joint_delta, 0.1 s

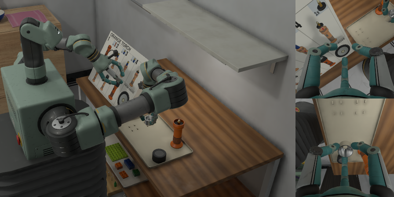R joints 100 5 -106 89 -106 89 -93, 476 45 123, 0 0 -100, 85 -53 0, 35, tips 0 -23 146, 23 14 146, -23 13 146. L joints 47 77 -41 139 -137 79 -58, 446 290 195, 61 -27 -75, -18 -96 21, 43, tips 0 30 147, 26 -15 146, -26 -15 147. Torso joints 307. Base. Camera -176 -1074 1079, 42 72 -55, 88 -48 3

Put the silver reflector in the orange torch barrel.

R544539501438539544373485t500507497i491495497m510494496 L500500500500501500500501t500499500i500501500m500499500 B500500500
